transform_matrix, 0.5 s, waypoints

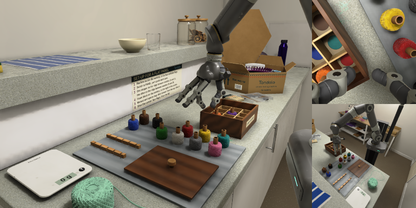R 415 -401 128, 6 5 -100, 75 66 7, 24, tips 0 -25 176, 30 123 159, 0 22 178, -30 124 157. Base. Camera 285 567 442, 33 -89 -31, -94 -35 -1
matrix: -0.660 0.749 0.055 0.415 0.751 0.659 0.046 -0.401 -0.002 0.072 -0.997 0.128; gripper: 0.024; thumb: 0.000 -0.025 0.176; index: 0.030 0.123 0.159; middle: 0.000 0.022 0.178; ring: -0.030 0.124 0.157
base: 0.000 0.000 0.000

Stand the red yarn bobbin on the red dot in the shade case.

matrix: -0.499 0.864 0.068 0.477 0.867 0.497 0.039 -0.315 0.000 0.079 -0.997 0.112; gripper: 0.025; thumb: 0.000 -0.026 0.176; index: 0.030 0.125 0.156; ring: -0.030 0.124 0.158
